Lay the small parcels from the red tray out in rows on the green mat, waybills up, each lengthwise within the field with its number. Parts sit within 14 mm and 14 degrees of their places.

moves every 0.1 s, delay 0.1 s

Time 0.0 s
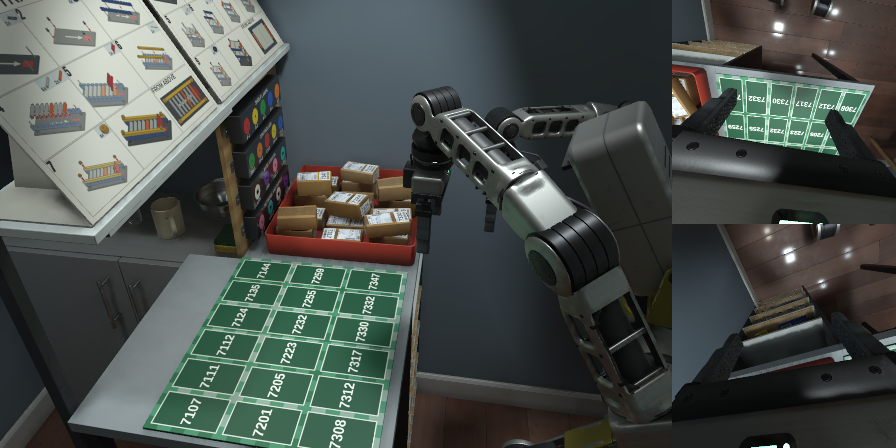C534 R580671504500600500469500405110e650625518 L534634438500600500468500405110e566602377

hold
R500498500 L500498500
R500493500e500493500 L500493500e500493500
R500485500e500485500 L500486500e500484500
R500479500e500479500 L500479500e500479500
R500475500e500477499 L500474500e500480502
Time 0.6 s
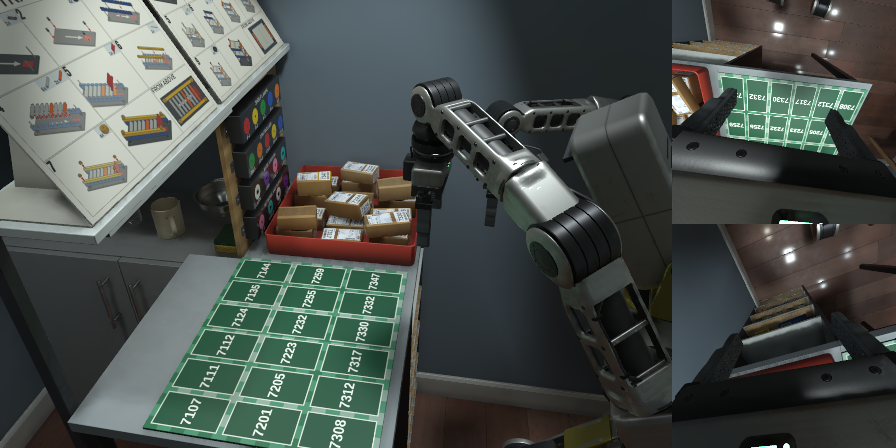C534 R580666504500600500469500405110e650622518 L534630438500600500468500405110e566599378

R500475500e500477499 L500475500e500480503
R500478500e500479500 L500478500e500480501
R500480500e500480500 L500480500e500479500
R500479500e500479500 L500479500e500480500
R500480500e500479500 L500480500e500480500
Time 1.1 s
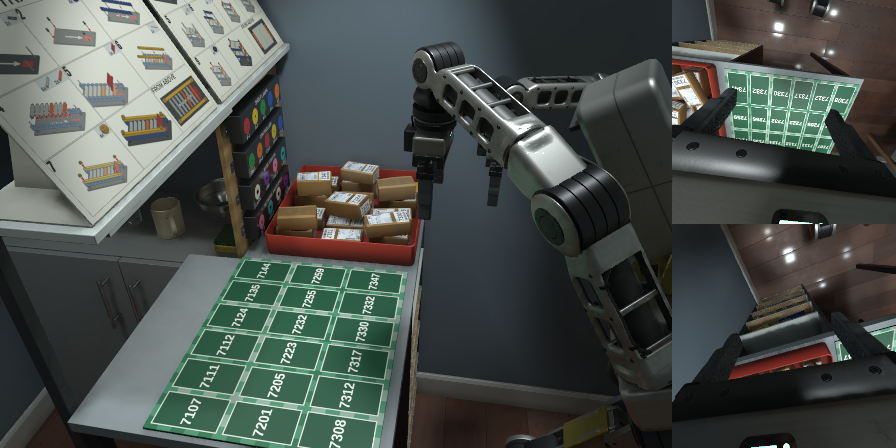C534 R580653504500600500469500405110e650610517 L534617438500600500468500405110e566588378

R500481500e500480500 L500481500e500480499
R500482500e500481501 L500482500e500480499
R500480500e500480500 L500480500e500480500
R500480500e500480500 L500480500e500480500
R500484500e500482501 L500484500e500479498
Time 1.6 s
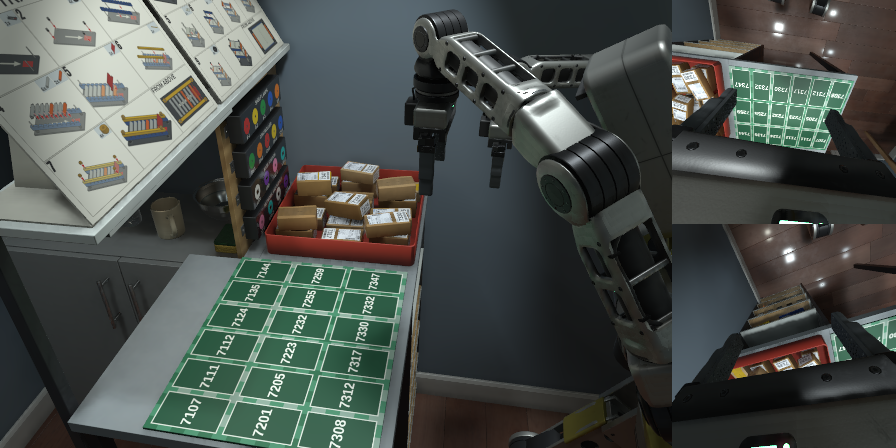C534 R580642504500600500469500405110e650599517 L534606438500600500468500405110e566577378

R500492500e500488502 L500492500e500483497
hold
R500500500
L500499500
hold
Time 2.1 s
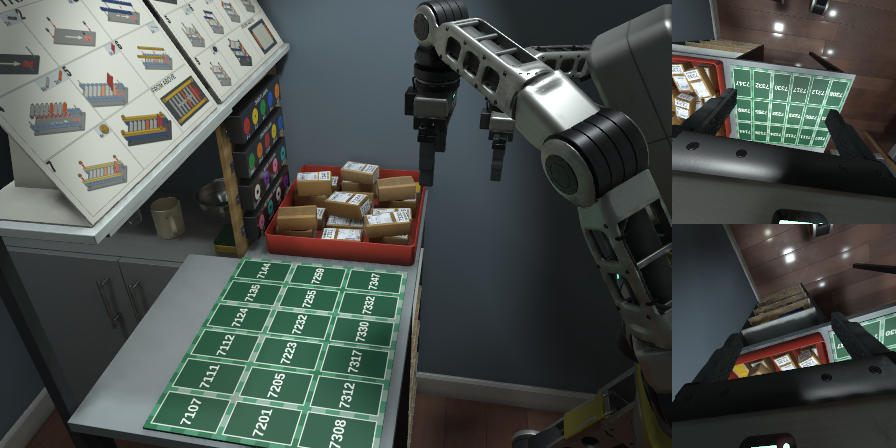C534 R580639504500600500469500405110e650594518 L534603438500600500468500405110e566571377

hold
B504500496
B516500483
B532499466
R498501502 L497501503 B546498453
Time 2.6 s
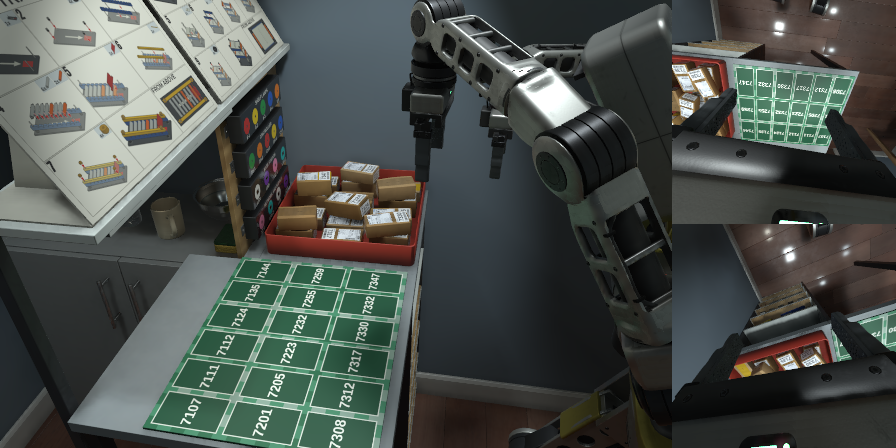C534 R580639506500600501466501406110e650594518 L532602442500600500465500406110e563571379

R499501502 L498501503 B552498447
B550498448
B541498457
B527499471
hold
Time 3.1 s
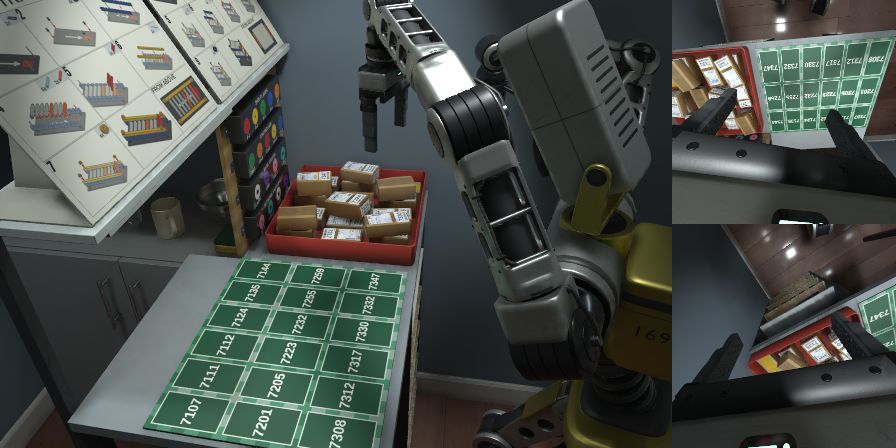C534 R576639524500600500449500414110e648594522 L517603469500600500449500414110e538571402

R500499498 L501499497 B500500506
B498500520
B499500530
B500500540
B501500550
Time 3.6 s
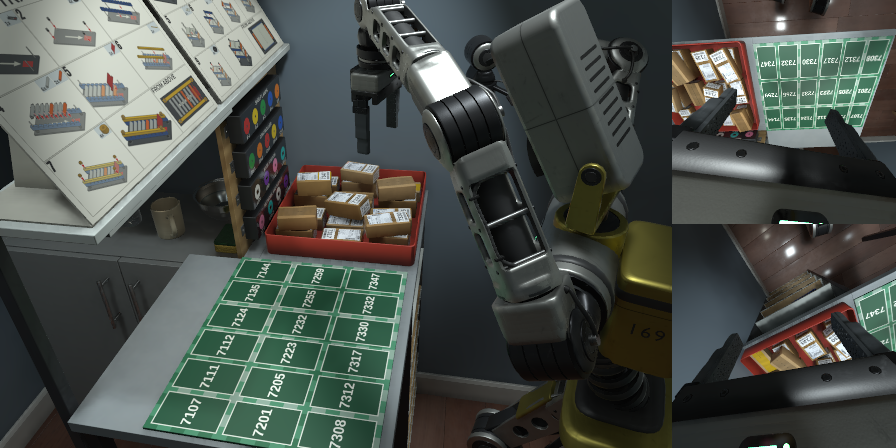C534 R569639523500600500454500411110e642593524 L513603465500600500454500411110e536571401

L500499499 B501500559
R499500500 L499500499 B501500566
R499500499 B501500572
B501500576
B500500578
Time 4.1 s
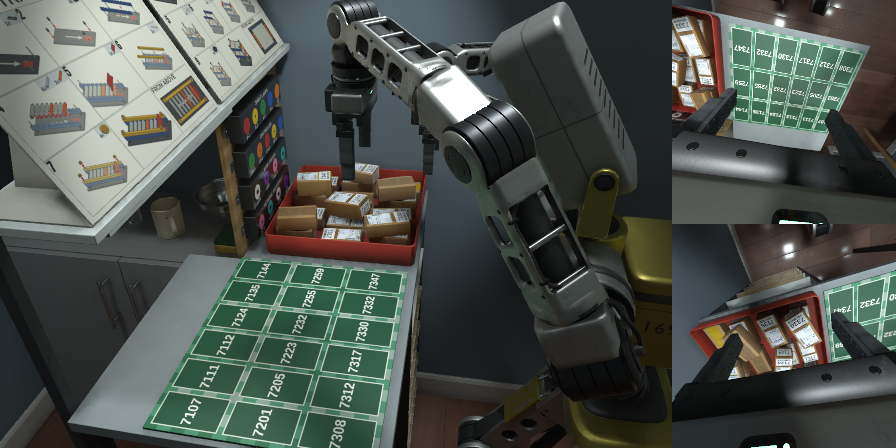C534 R543639512500600500477500403110e615593531 L503603442500600500477500403110e540571386

R500500500 B500500578
B500500576
B501500573
B501500568
B500500561
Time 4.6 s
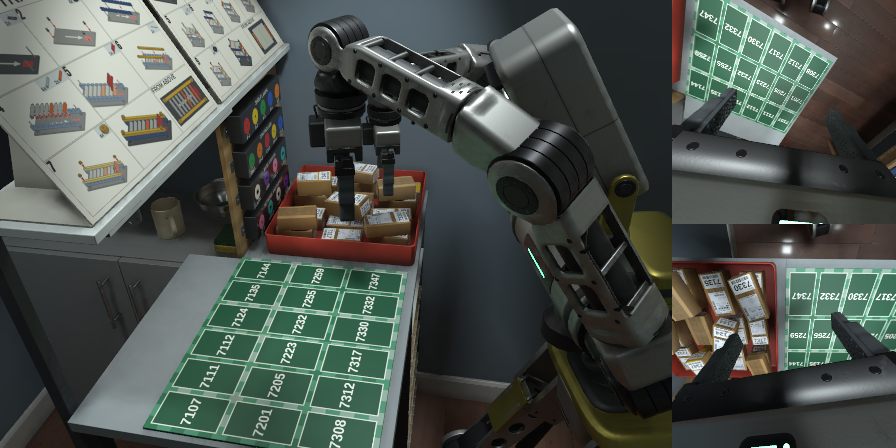C534 R517639492500600501506500400110e580593531 L499603413500600500505500400110e550571370

B500500552
B500500543
R500500501 B500500533
B500500522
R501500501 B500500510
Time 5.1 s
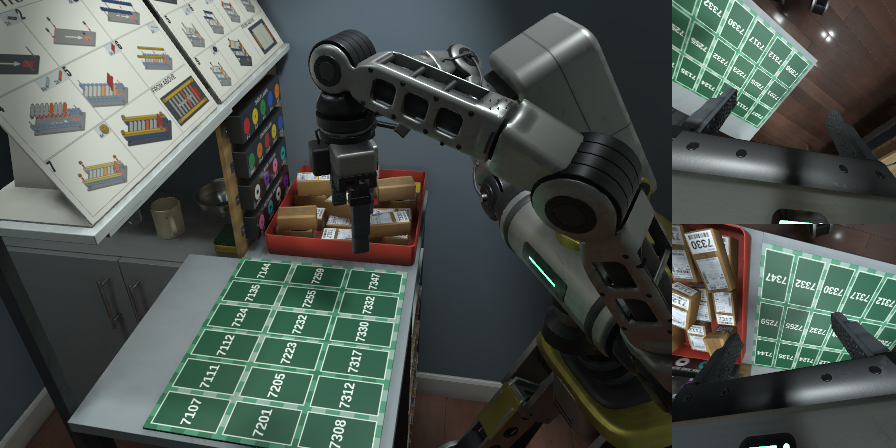C534 R505639477500600501522501403110e559593525 L500603396500600500522500402110e559571362

L500500502
R500500501
hold
hold
hold
R499500501500500501500
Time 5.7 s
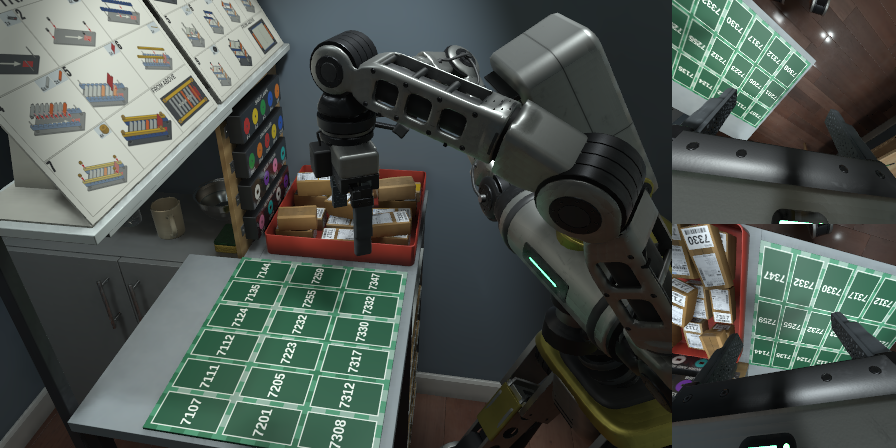C534 R505639476500600500523500403110e557593525 L500603396500600500523500403110e559571361

R494502502501501503500
R487504505502503507500e503497499
R479504510503504511500e507496499
R473503514504504516500e509496500
R467502518505504519500e511495500
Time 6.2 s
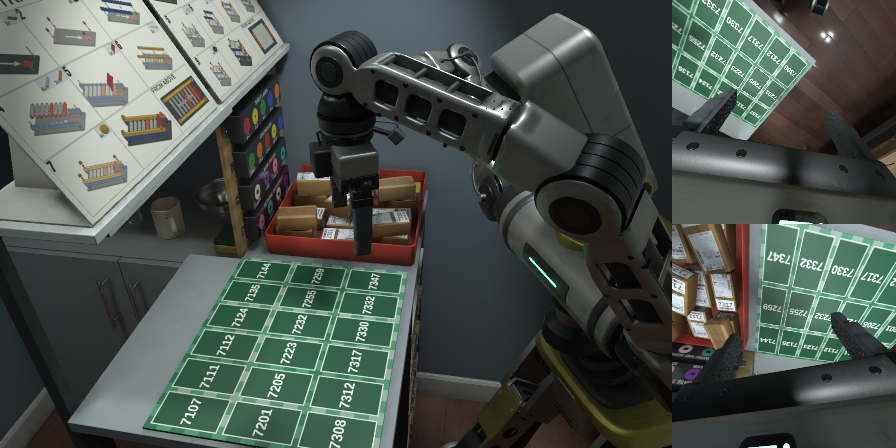C534 R498641479487599504519506402110e558593524 L500603396500600500523500403110e559571361

R463500522506503522500e514495500
R460496526507501525500e516495500
R460490529508499528500e519495500
R462485530509496528500e521496500
R467481528511493528500e522497500
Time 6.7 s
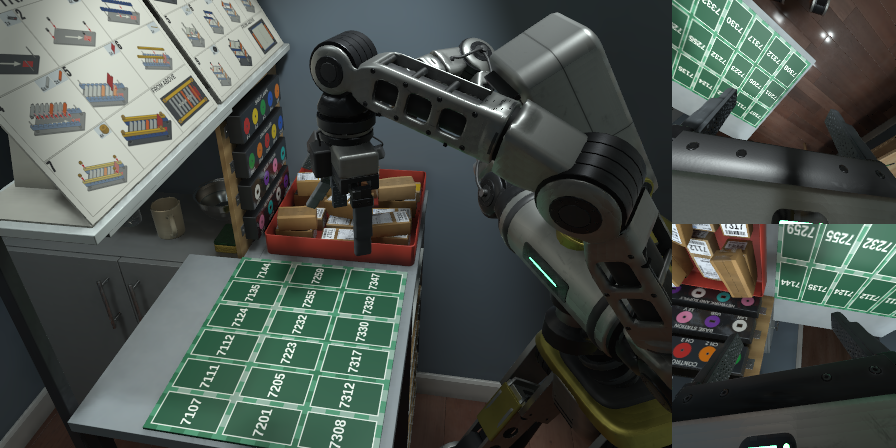C534 R477638493446583516510525404110e566590524 L500603396500600500523500403110e559571361

R473479524512490527500e524497500
R481479519512487524500e526498499
R489482514513484521500e526501499
R497486508514482518500e526502500
R504491503514482514500e526503500
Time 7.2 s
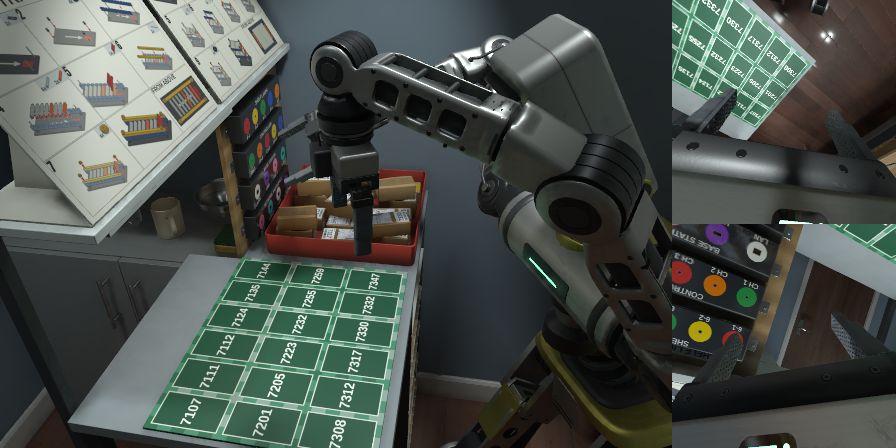C534 R467628504413547513515551415110e579589524 L500603396500600500523500403110e559571361

R510497499513482510500e525505500
R514502496513482508500e523506499
R516506494512483506500e521506499
R517510492510484503500
R517511492509486501500
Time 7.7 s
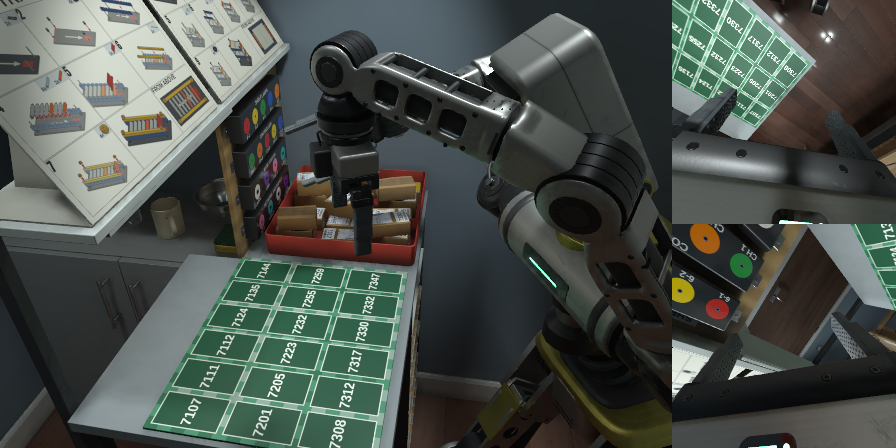C534 R473629502406532491530572438110e592592524 L500603396500600500523500403110e559571361

R515511493507489501500
R512509494505491500500
R508507496503494500500
R505504498502497500500
hold
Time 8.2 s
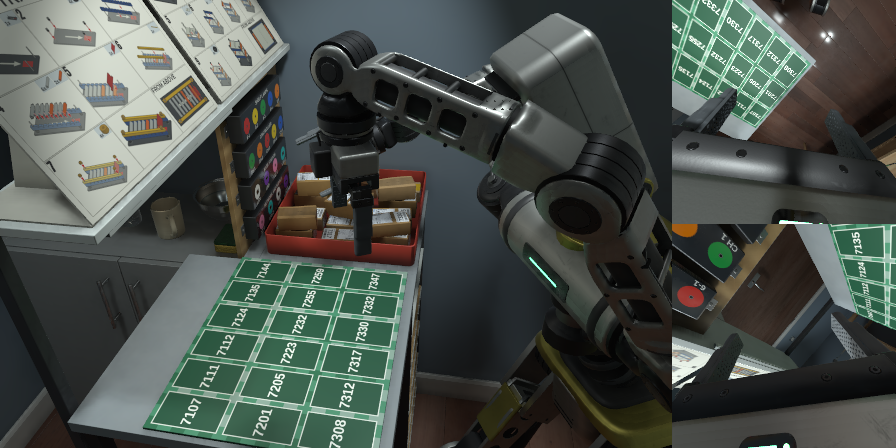C534 R480634499408532478539578451110e598595523 L500603396500600500523500403110e559571361

hold
hold
R499499500500500500500
R499497498502497501500
R498493495505493504500
R498489492507490506500
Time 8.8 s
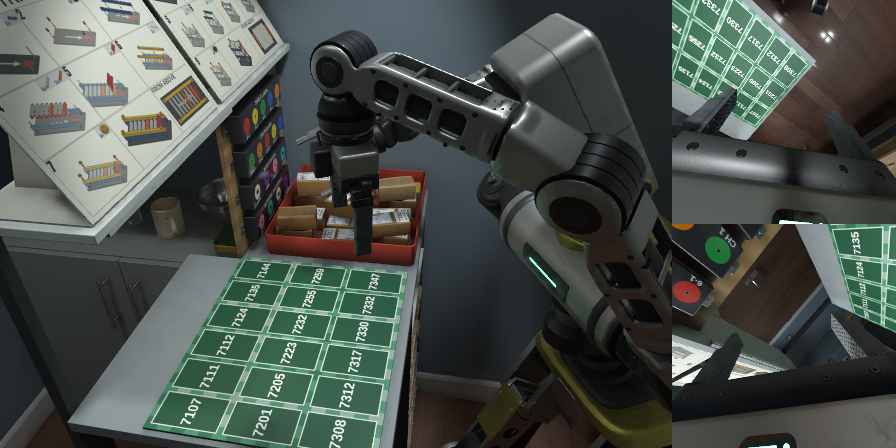C534 R480633498408532476540580455110e598594523 L500603396500600500523500403110e559571361

R498486490510486507500e498507505
R499484488514483509500e499511507
R502485488517481510500e498513508
R505488489521479510500e498513508
R507492493524477510500e496514509
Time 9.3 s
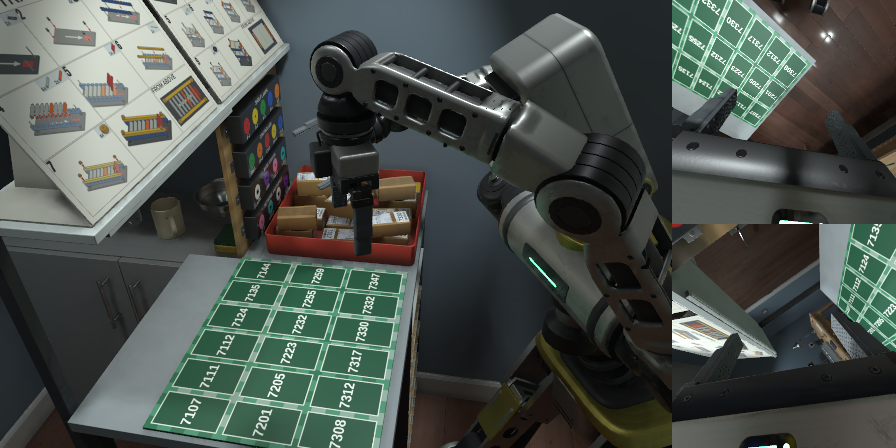C534 R480625492414527456535593489110e598599526 L500603396500600500523500403110e559571361

R509498498527477509500e495516509
R510505506530478508500e494516509
R511511515532480505500e493516509
R511515525533482502500e492516509
R510518534534485500500e492516508
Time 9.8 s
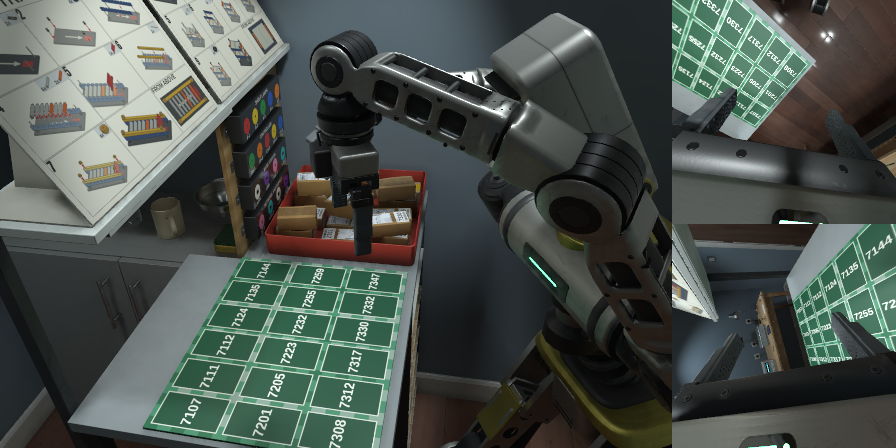C534 R485627495431546444515585550110e595607531 L500603396500600500523500403110e559571361

R510519543533489498500e491515507
R510519550532492495500e491513506
R511517555530495492500e489513506
R513514557528498491500e490512505
R515510555524501490500e489512505
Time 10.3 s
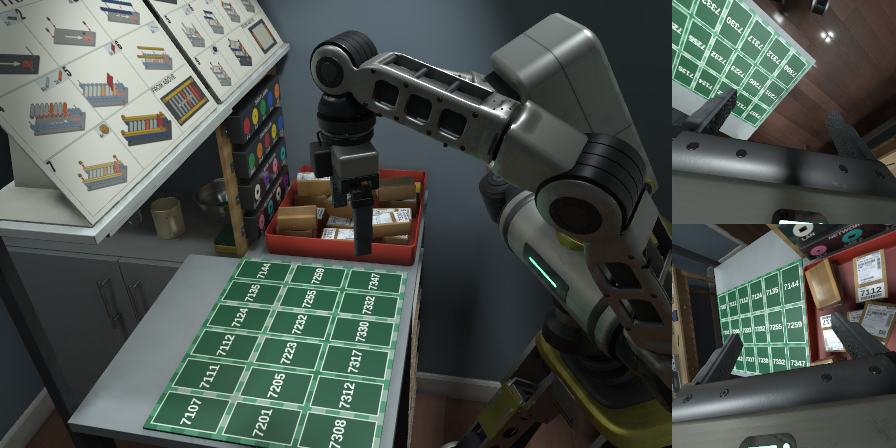C534 R491636521445578470508541591110e590615535 L500603396500600500523500403110e559571361

R516507551521503489500e490510504
R516504546517503489500e491507503
R516503538514504490500e493505502
R515501530511504492500e493506502
R512500522508504493500e496504501
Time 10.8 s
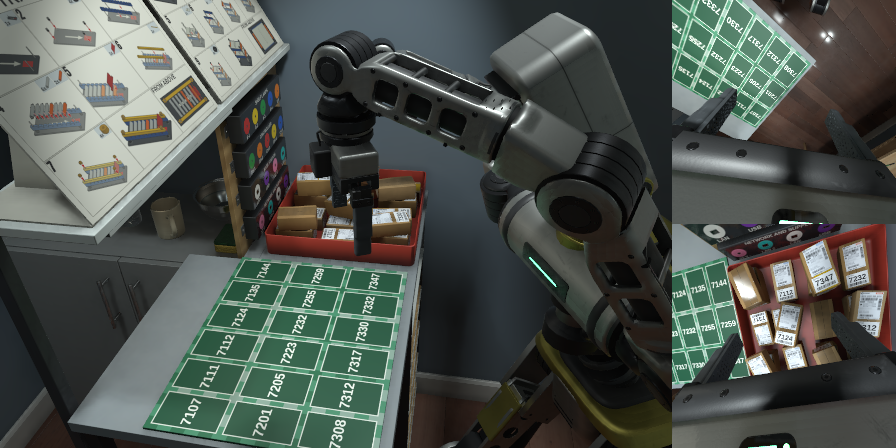C534 R500639546461592500518507598110e586620537 L500603396500600500523500403110e559571361

R508500515505503495500e496503501
R504501508e499500500
hold
hold
hold
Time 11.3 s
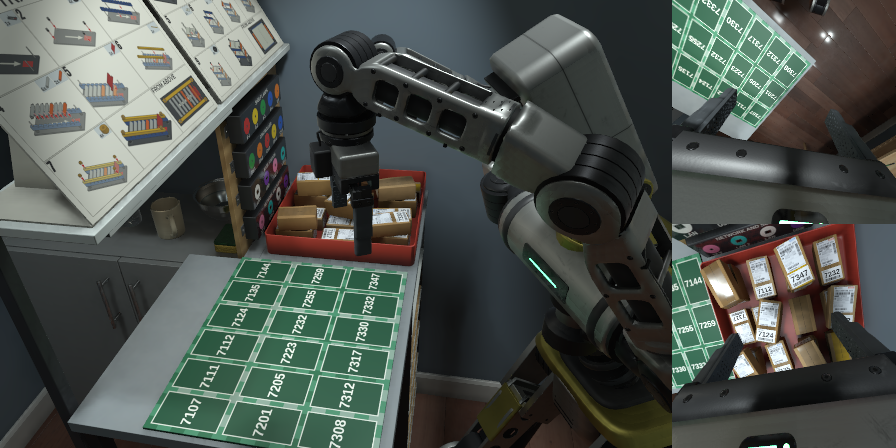C534 R503639552466594507521500598110e584621537 L500603396500600500523500403110e559571361

hold
R498512494500504499462 L503512498503498500500e504496481
R496524489499509497500 L507526496507496501500e506495462
R496531485498512496500 L512539495511493501500e506499446
R496534485498514496500 L516547498514490501500e507504442
R495536485499515496500 L519550503517487500500e511506448
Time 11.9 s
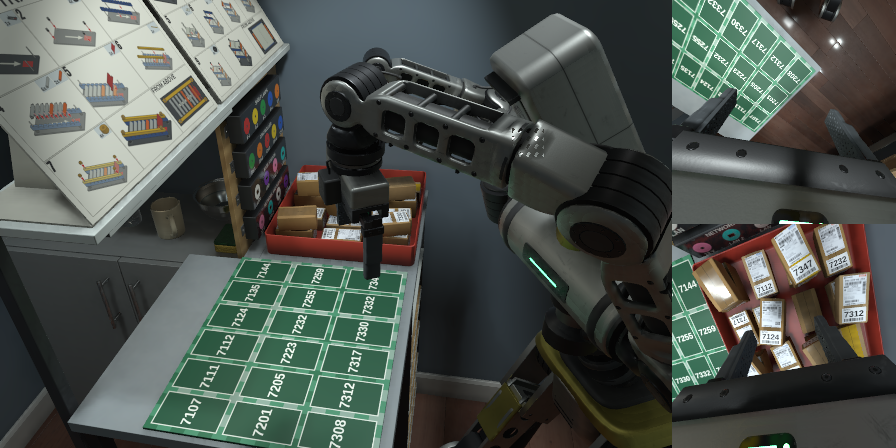C534 R502648547471595509532501595072e585621537 L503613395499600509529509405110e561570347

R495535485499515497500 L522550507518486499500e513508457
R496531486499513497500 L523550510520485498500e511510462
R497526488498510497500 L524548513521484497500e508512466
R497515493 L526546515522484495500e504514470
R499505498 L528545517523484493500e499517473
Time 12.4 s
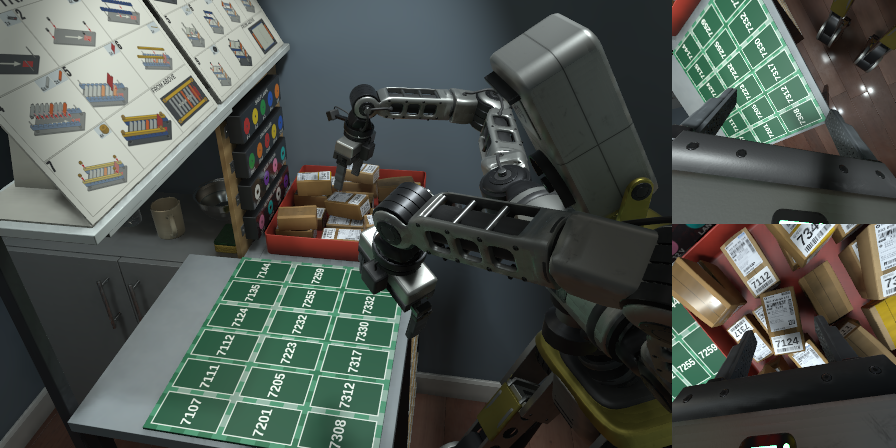C534 R499665540480597513554500584072e582621537 L514640398494591542553539425110e566575324

R500500500500500500500 L530542519525483491500e493523473
L529539519526483489500e486531474
R500500500 L522535519526482487500
L513532518526481486500
L506528516526481487500
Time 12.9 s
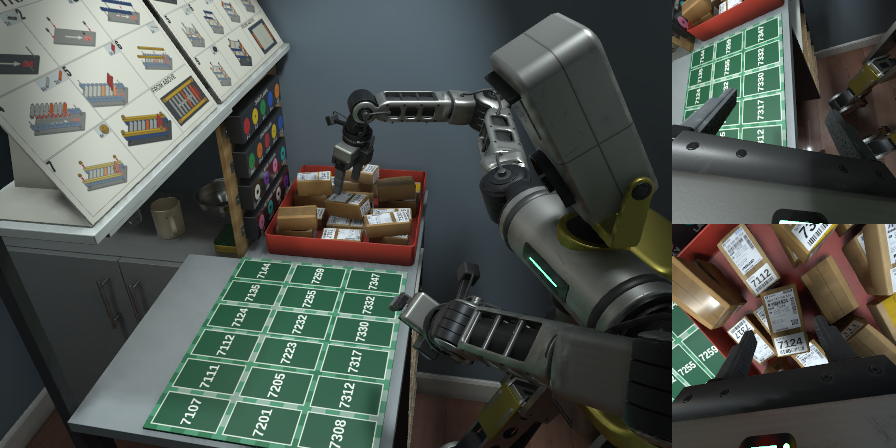C534 R499667539480597513555500583072e581621537 L529662408489564576580551468110e560590310

L502524511524481488500
L501522507522480488500e492575480
L502518504522481489500e503576483
L505513501522483490500
L507511497521483490500
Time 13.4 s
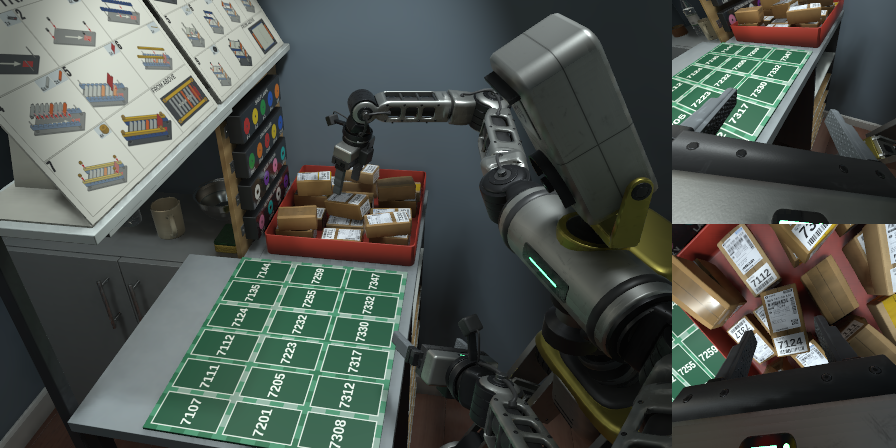C534 R499667539480597513555500583072e582621537 L531675414470531590592533520110e553629298

L509510495521484490500
L511506493522486492500
L512502492520488494500e542547497
L508500494512493496500
hold
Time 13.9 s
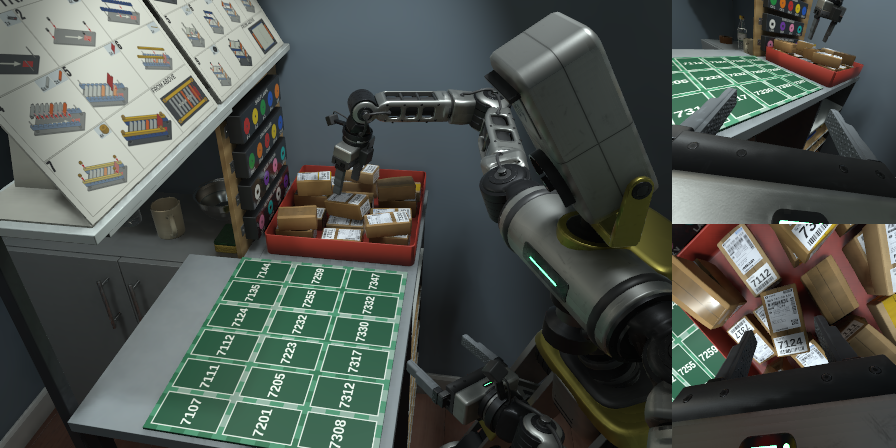C534 R499667539480597513555500583072e582621537 L536678411447503585585503553110e573663293

L500500501
hold
hold
R500502500
R499514500
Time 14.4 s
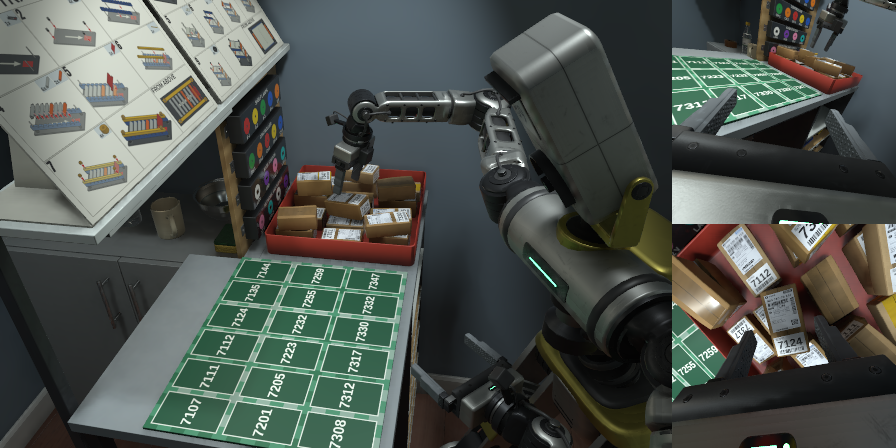C534 R499667539480597513555500583072e582621537 L537678410446500584584500554110e574665293

R498526501500499500500
R498533502e500502500
R499532502e499505501
R499522501e500504501
R499510500e498499500
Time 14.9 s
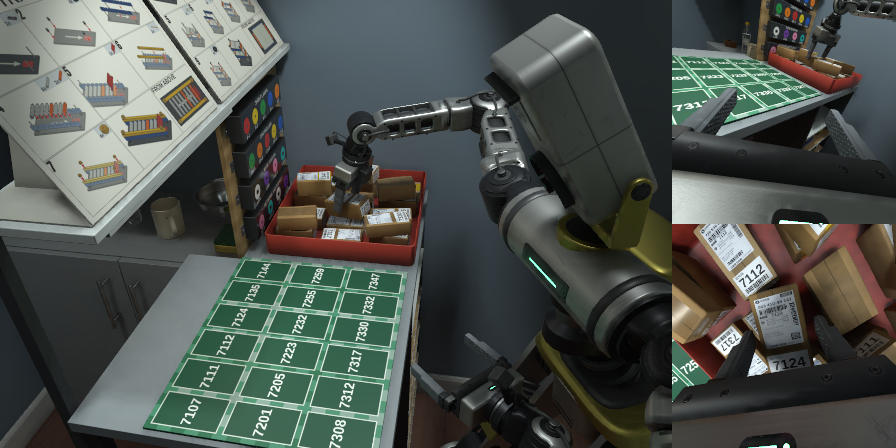C534 R498681540480597513554500584072e581622537 L537678410446500584584500554110e574665293

Re500500500
hold
hold
R500500500500500500476
hold
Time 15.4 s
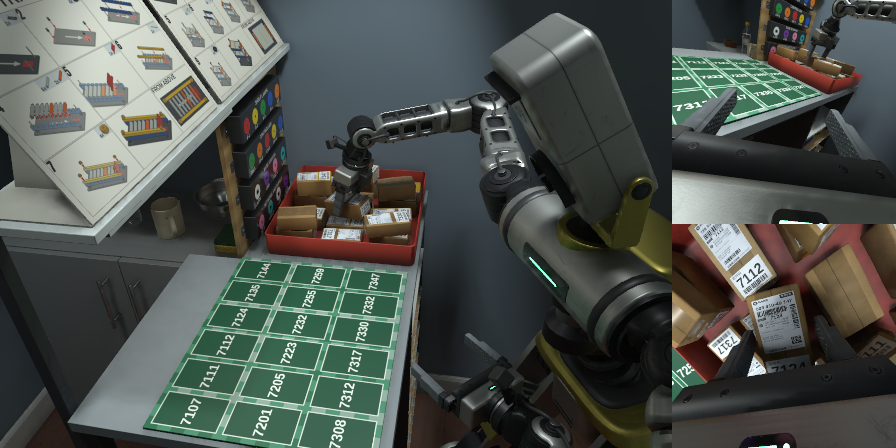C534 R498682540480597513554500584072e581622537 L537678410446500584584500554110e574665293

hold
hold
R500497500
R500484500500500500493
R500469500
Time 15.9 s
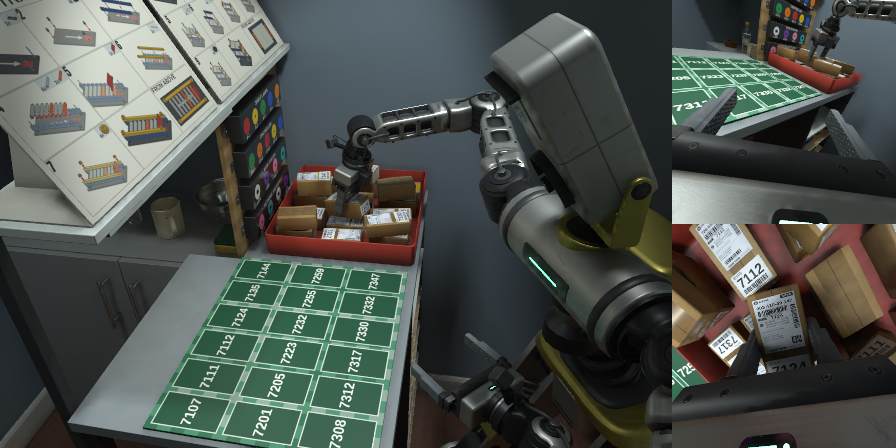C534 R498681540480597513554500584054e581622537 L537678410446500584584500554110e574665293

R500463500
R500466499
R499480499
hold
R500500500
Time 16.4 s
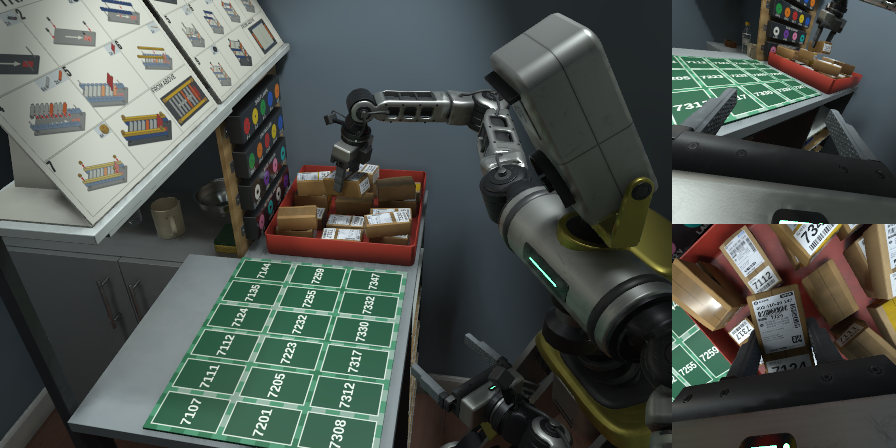C534 R498666540480597513554500584054e581622537 L537678410446500584584500554110e574665294

hold
R499500498
R489501485500498500500
R479501471500496500500
R473501461501495500500
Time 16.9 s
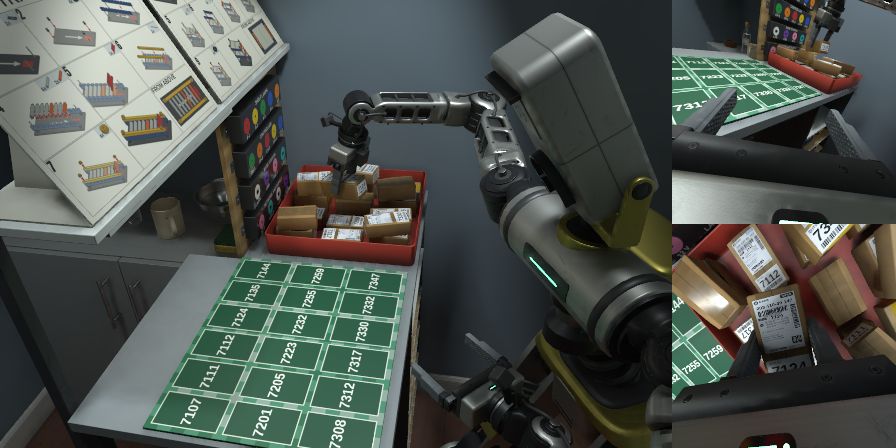C534 R495667536480597512553500585054e579622538 L537678410446500584584500554110e574665293

R470502456500495500500
R469502454500494500500
R468502454500493500500
R468502454500493500500
R469502454500494500500
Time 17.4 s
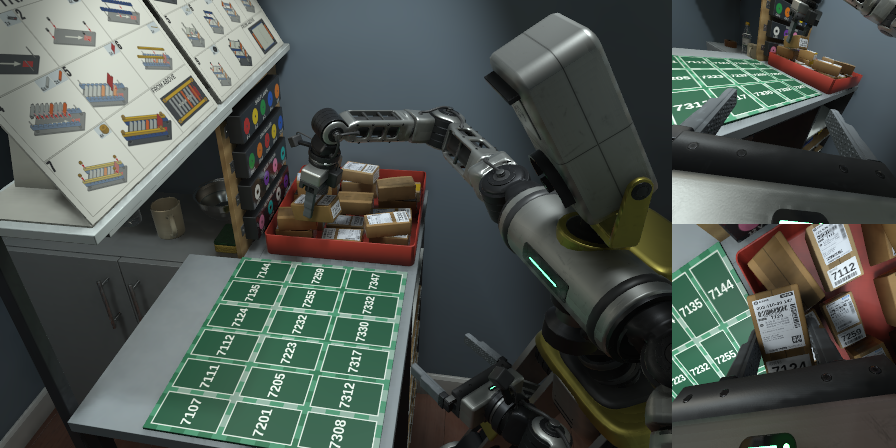C534 R478668512479597510543500590054e556630536 L537678410446500584584500554110e574665293

R469501454500494501500
R468501454500493501500e455513475
R468502454500493500500
R468502454500493500500
R469502454500494500500
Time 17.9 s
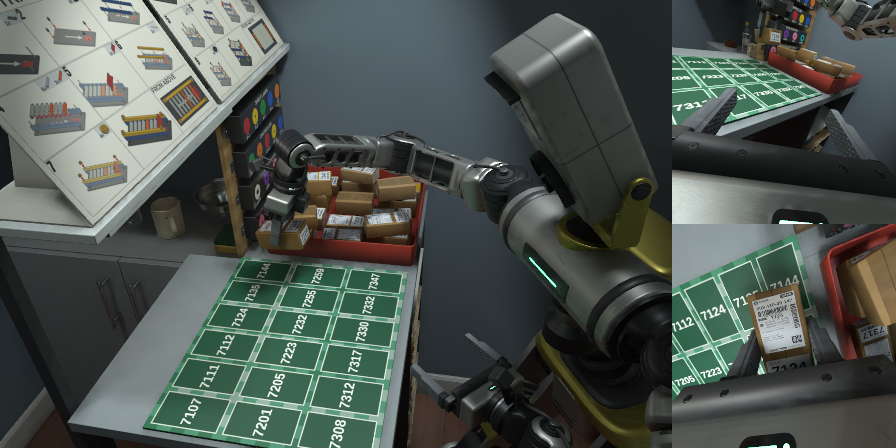C534 R461669487478597508531500595054e530639524 L537678410446500584584500554110e574665293

R469502455500494501500
R469506455500494501500
R470512457500495501500
R475523464500497501500
R482535473
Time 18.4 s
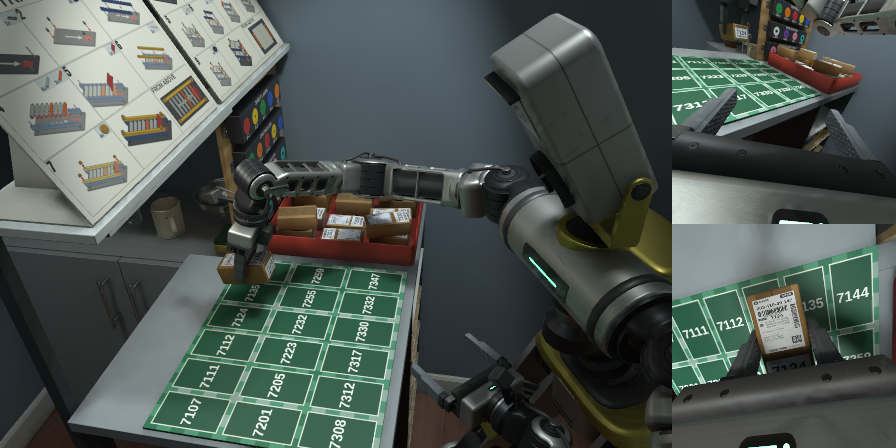C534 R444673463477597506522499598054e512642503 L537678410446500584584500554110e574665293

R490543486
R496543495
R499530499499500500500
R500516500
hold
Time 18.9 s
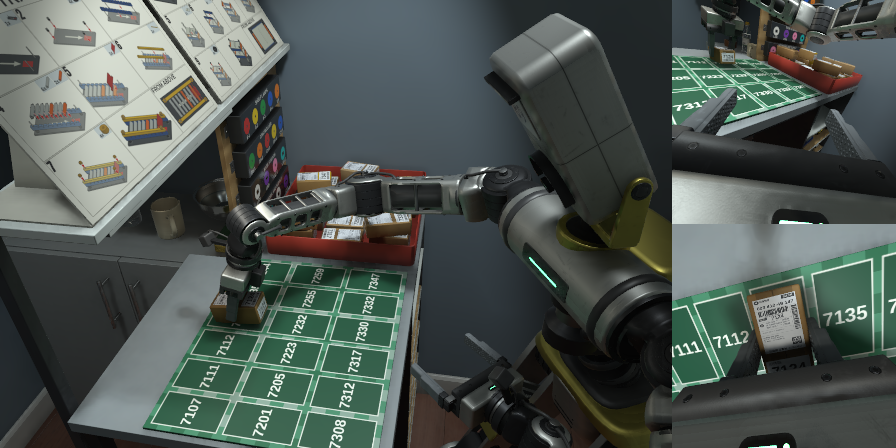C534 R440691457476597505521500598054e510649497 L537678410446500584584500554110e574665293

hold
hold
R500504501500499499510
R500504501500499499507
hold
hold
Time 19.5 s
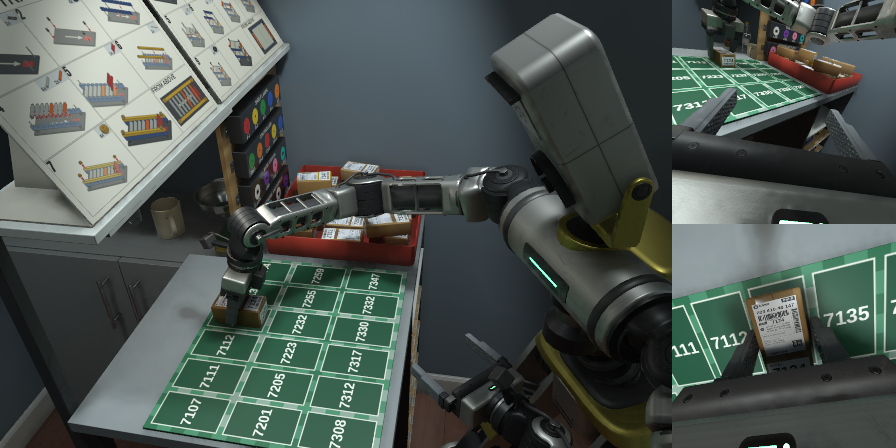C534 R440693457476597506521499598060e510650497 L537678410446500584584500554110e574665293

R501490501499500500514
R500475501
R502467504
R506471509
R512479521500499500500
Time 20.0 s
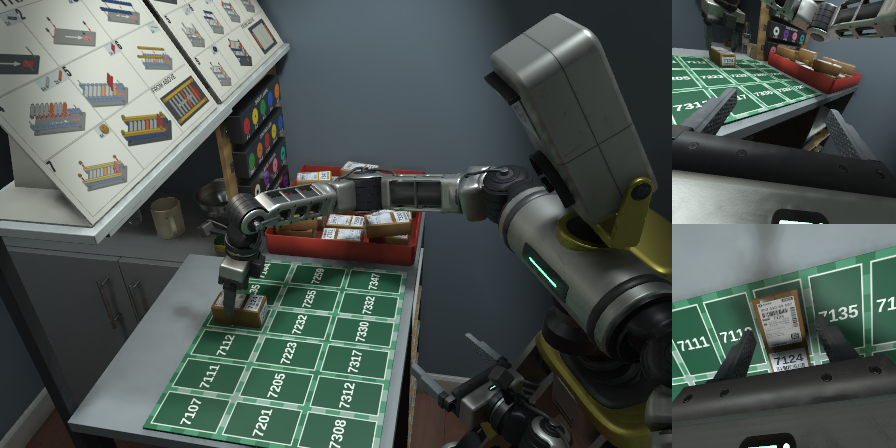C534 R440684458476597505520500598074e510647498 L537678410446500584584500554110e574665293

R519486535500498500500
R524490544500497500500
R525492547500497501500
R525493547500497501500
R525494547500497500500
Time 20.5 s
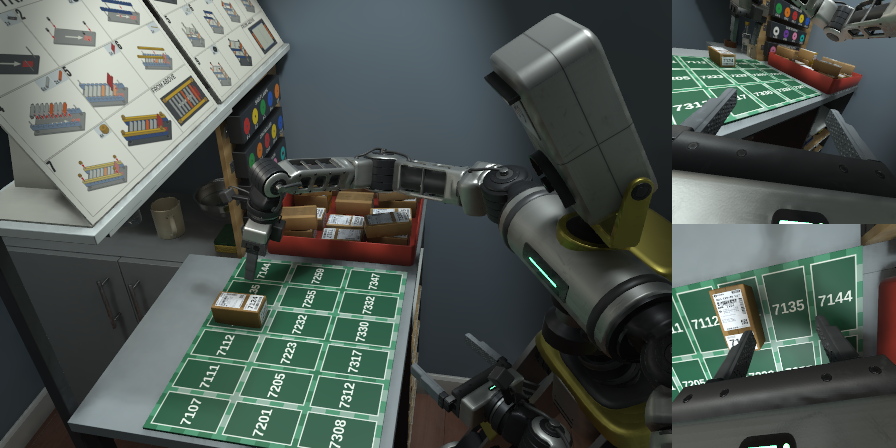C534 R451676477475597504517500599074e521644515 L537678410446500584584500554110e574665293

R523494548501497500500
R521493549501497500500
R520493549500497500500
R519493550500497501500
R518494550500497501500
